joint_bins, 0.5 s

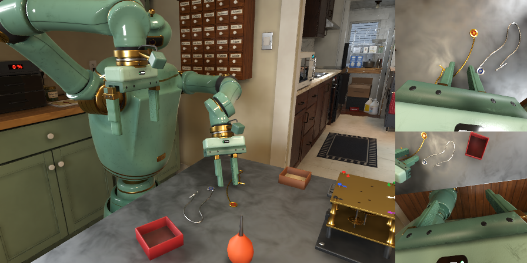R joints 17 132 8 110 164 -102 52, 412 -395 210, 0 0 -100, 0 -100 0, 110. L joints 107 -16 -97 61 -117 72 -170, 556 -218 15, 28 -34 -90, -77 -64 0, 31. Torso joints 200. Camera 796 -805 356, -47 83 -30, 87 49 -2

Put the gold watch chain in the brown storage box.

128 128 128 128 128 128 128 255 128 128 128 127 128 128 128 0 128
